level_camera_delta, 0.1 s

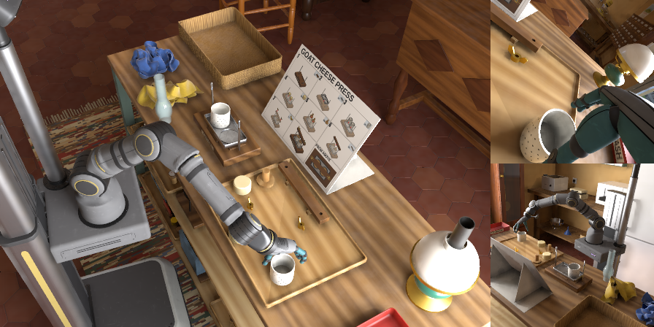R 110 1198 734, 0 100 0, 99 0 15, 81, tips 13 -10 103, 18 85 105, 4 89 106. Camera 2084, 0 74 67, 100 -1 0

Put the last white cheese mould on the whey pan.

R500509500t500504501i500499500m500498500
